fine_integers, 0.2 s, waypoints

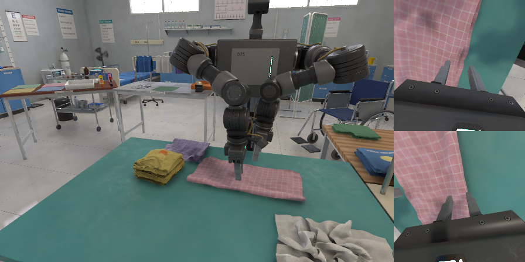R 559 -38 847, -3 10 -99, 99 -13 -4, 32. L 396 27 840, 4 -13 -99, -99 12 -6, 42. Base. Camera 1242 -55 1277, -91 -18 -37, -19 98 0
55870,-3788,84679,-22831,-20087,-695,3178,39611,2720,84037,20376,-23124,1910,4220,0,0,0

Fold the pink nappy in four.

56870,-2325,83762,-22896,-20081,-543,3178,39678,1576,82927,20509,-23281,1438,4220,0,0,-3
